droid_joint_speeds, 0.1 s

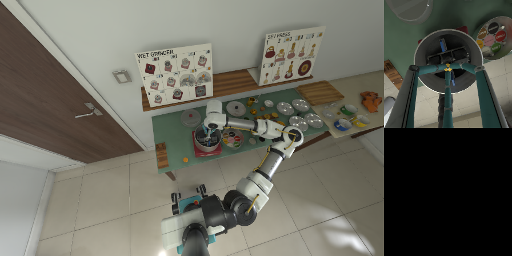R joints 114 60 -94 128 103 -94 -149, 488 -235 201, 2 0 -100, -80 -60 -1, 11, tips 0 -10 198, 10 6 198, -12 7 198. Torso joints 286. Base. Camera 119 -25 1014, 48 -12 -87, -25 -97 0

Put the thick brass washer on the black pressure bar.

[0.00, 0.00, 0.00, 0.00, 0.00, 0.00, 0.00, 1.00, 0.000, 0.000, 0.000, 0.000, 0.000, 0.000, 0.000, 0.000, 0.000, 0.000, 0.000, 0.000, 0.00]
